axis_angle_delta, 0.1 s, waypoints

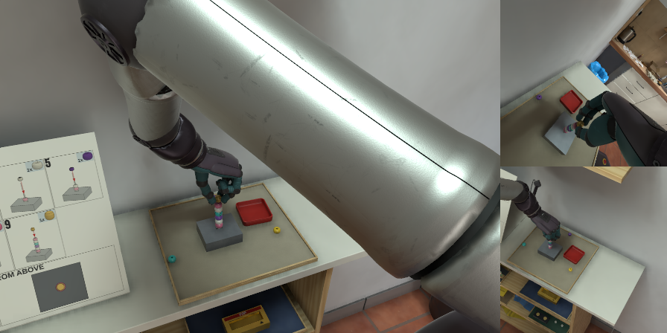R 617 -60 119, 0 0 -100, -2 -100 0, 8, tips 15 35 125, 24 59 126, 6 57 126, -10 40 66, -21 39 60. Camera 70 244 630, 67 -47 -57, -56 -83 2

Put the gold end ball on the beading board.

position: 0.1 0.1 -0.1; rotation: 0.06 0.24 0.97 0.2; gripper: 0.0; thumb: 0.0 0.8 -0.3; index: -0.1 -0.6 -0.2; middle: 0.0 -0.2 -0.2; ring: 0.0 0.0 -0.2; little: 0.0 0.0 -0.2
